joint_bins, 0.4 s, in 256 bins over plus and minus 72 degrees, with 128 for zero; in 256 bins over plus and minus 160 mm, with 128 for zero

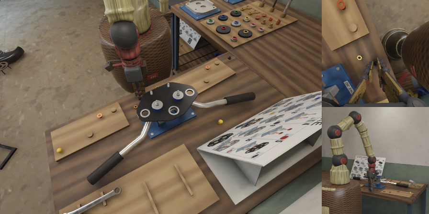R joints 20 -11 56 114 -1 21 -91, 343 -113 874, -1 0 -100, -95 32 0, 13. Torso joints 245. Camera 807 -197 1422, -54 20 -82, 43 90 -7

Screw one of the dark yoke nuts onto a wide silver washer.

128 119 117 133 129 143 126 0 128
